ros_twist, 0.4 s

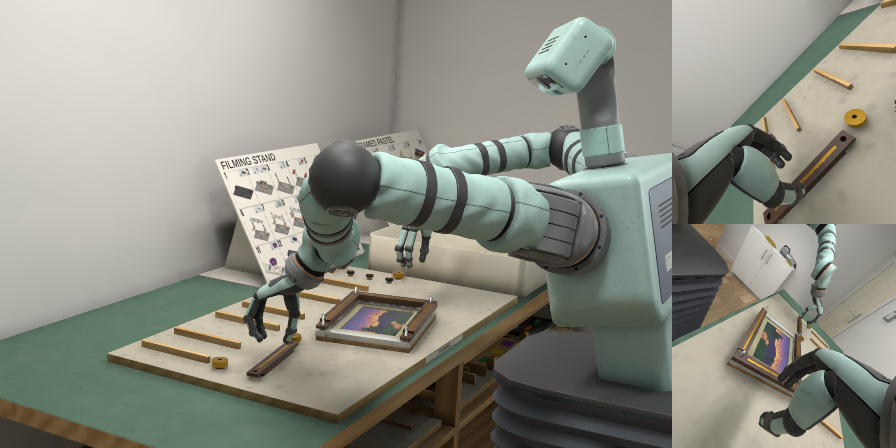R 473 -175 111, -1 1 -100, 12 99 1, 42, tips 12 12 104, 18 66 105, 4 67 105. L 514 260 62, 0 0 -100, -98 -18 0, 31, tips 13 -18 104, 18 -61 105, 3 -61 105. Base. Camera -304 1499 560, 49 -85 -20, -86 -50 4

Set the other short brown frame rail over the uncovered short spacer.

right_twist: {linear: {x: -0.024, y: -0.191, z: 0.035}, angular: {x: -0.04, y: -0.03, z: -0.96}}
right_gripper: {position: 0.042}
right_thumb: {thumb_x: 0.000, thumb_y: 0.000, thumb_z: 0.000}
right_index: {index_x: 0.000, index_y: 0.000, index_z: 0.000}
right_middle: {middle_x: 0.000, middle_y: 0.000, middle_z: 0.000}
left_twist: {linear: {x: -0.001, y: 0.000, z: -0.021}, angular: {x: 0.00, y: 0.00, z: 0.00}}
left_gripper: {position: 0.031}
left_thumb: {thumb_x: 0.000, thumb_y: 0.000, thumb_z: 0.000}
left_index: {index_x: 0.000, index_y: 0.000, index_z: 0.000}
left_middle: {middle_x: 0.000, middle_y: 0.000, middle_z: 0.000}
cmd_vel: {linear: {x: 0.000, y: 0.000}, angular: {z: 0.000}}
